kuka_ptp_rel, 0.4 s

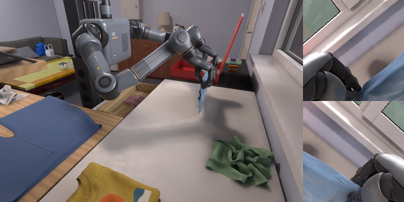R joints 38 37 -30 111 24 -89 47, 634 -152 919, 9 0 -100, 100 -2 9, 0, tips 15 44 121, 24 55 124, 6 56 124, -13 51 121. L joints 59 49 -55 109 39 -79 66, 641 80 922, 8 -2 -100, -100 4 -9, 0, tips 16 -43 122, 24 -55 125, 6 -55 124, -13 -50 121. Torso joints 553. Base. Camera 670 -877 1199, -32 82 -47, 93 37 0

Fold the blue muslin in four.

R: PTP_REL {A1 0.83, A2 -0.21, A3 -0.12, A4 -1.48, A5 0.24, A6 0.61, A7 -0.37}
L: PTP_REL {A1 0.51, A2 -0.62, A3 -0.22, A4 -1.56, A5 0.12, A6 0.61, A7 -0.54}
